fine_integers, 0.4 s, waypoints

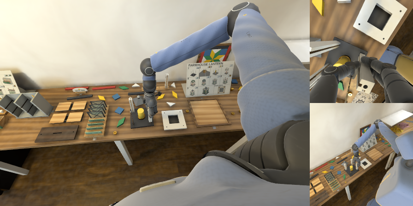R 628 -223 149, -4 2 -100, -99 -10 3, 7, tips 0 -15 175, 15 7 178, -15 23 177. Base. Camera 128 -38 895, 58 -26 -77, -40 -91 0
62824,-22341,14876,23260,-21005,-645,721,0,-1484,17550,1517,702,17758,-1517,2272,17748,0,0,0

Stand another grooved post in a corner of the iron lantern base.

62817,-22446,11984,23167,-21130,-571,0,0,16,16850,1517,202,17558,-1517,-28,16848,3,5,6
